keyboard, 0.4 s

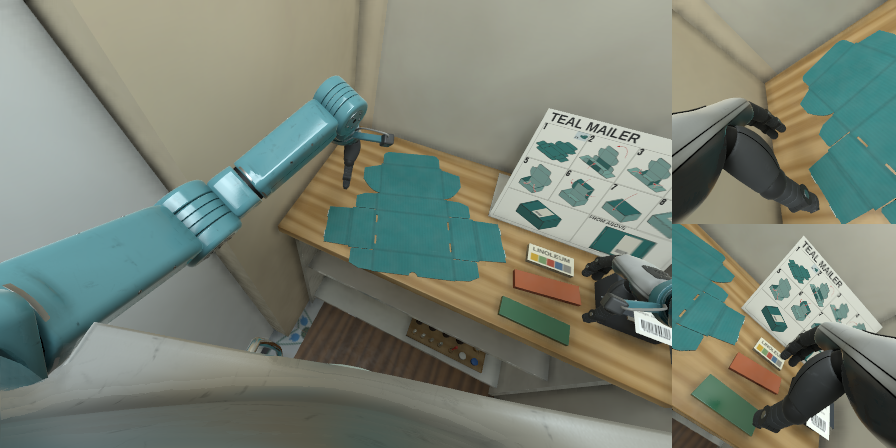R 454 488 174, 1 100 2, 47 -2 88, 75, tips 15 2 125, 21 92 125, 4 92 125. L 30 484 474, -3 99 -17, -14 -17 -98, 89, tips 16 5 124, 21 -99 125, 4 -99 125. Base. Head 10 57. Camera 1521, 0 83 55, 100 0 0

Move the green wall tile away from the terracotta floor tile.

R> f41 w1 L> f42
